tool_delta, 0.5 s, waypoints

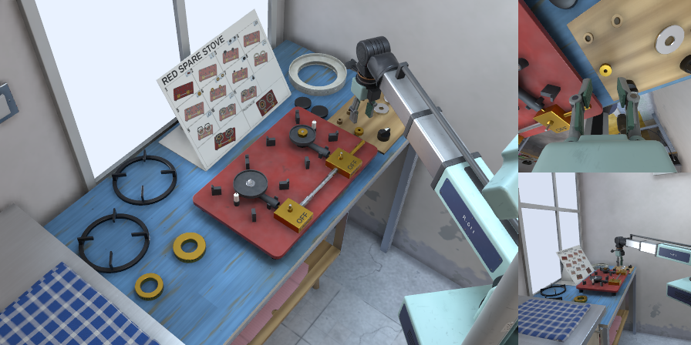R 300 1158 1237, 0 100 -1, 89 1 45, 42. Base. Camera 1241, 0 75 66, 100 0 0

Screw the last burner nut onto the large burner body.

R500502558500501497500 B500500500
